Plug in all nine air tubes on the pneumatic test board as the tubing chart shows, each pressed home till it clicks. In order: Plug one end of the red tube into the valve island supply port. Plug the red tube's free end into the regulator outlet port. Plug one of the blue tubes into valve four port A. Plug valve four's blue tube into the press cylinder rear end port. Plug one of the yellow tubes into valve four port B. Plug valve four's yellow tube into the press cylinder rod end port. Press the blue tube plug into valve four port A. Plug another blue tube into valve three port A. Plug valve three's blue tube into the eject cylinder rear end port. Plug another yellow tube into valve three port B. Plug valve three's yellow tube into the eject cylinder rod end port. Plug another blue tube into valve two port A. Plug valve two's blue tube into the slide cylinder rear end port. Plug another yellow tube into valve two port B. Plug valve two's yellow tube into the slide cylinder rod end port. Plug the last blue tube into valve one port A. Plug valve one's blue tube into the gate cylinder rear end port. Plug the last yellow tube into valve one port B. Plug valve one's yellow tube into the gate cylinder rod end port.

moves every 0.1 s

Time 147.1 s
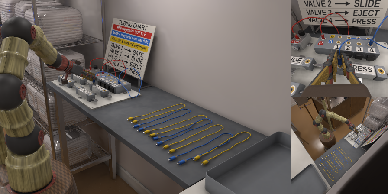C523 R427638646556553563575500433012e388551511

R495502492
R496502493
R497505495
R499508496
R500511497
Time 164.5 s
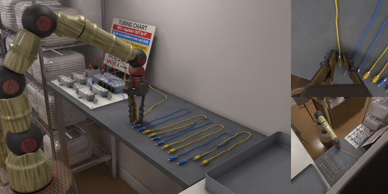C523 R490653553500600500589500454024e411540502

R500499499500500500483
hold
hold
hold
hold
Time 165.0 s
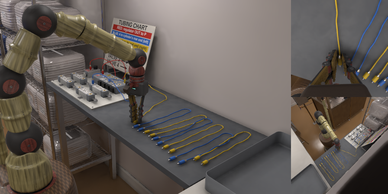C523 R490654553500600500589500454012e411540502

hold
hold
hold
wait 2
R499491501501501499500
R498481502502501498500
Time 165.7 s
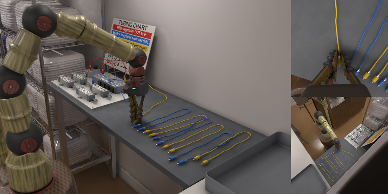C523 R490653553500600501589500453012e410540501

R495467505504501498500
R493458508506501497500
R490450515508502496500
R486450521509503495500
R482454529511503494500
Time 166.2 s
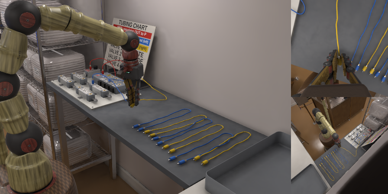C523 R486633559507599511587499451012e399536494

R479460535512503494500
R475468540513504493500
R473475544514504493500
R471480546514503492500
R471481546514503492500
